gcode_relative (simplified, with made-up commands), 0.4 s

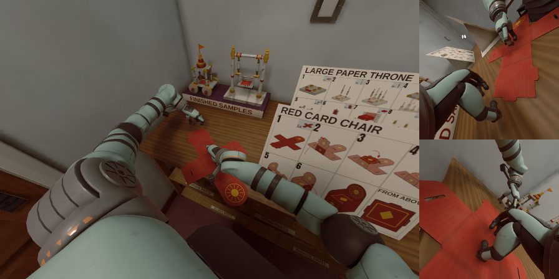R 381 303 5, 10 24 -97, 38 89 26, 18, tips 14 18 90, 14 61 92, 5 37 62. L 479 472 28, 6 -16 -98, -31 94 -17, 18, tips 14 -18 90, 14 -60 92, 5 -37 62. Base. Head 39 44. Camera 135 55 558, 44 45 -77, 62 -78 -10

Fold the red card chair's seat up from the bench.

T1 G91 G1 X0.0 Y1.1 Z-3.7 A0.0 B0.0 C0.0 S18.8
T2 G91 G1 X1.8 Y3.8 Z-2.6 A-0.7 B0.0 C-0.3 S17.5
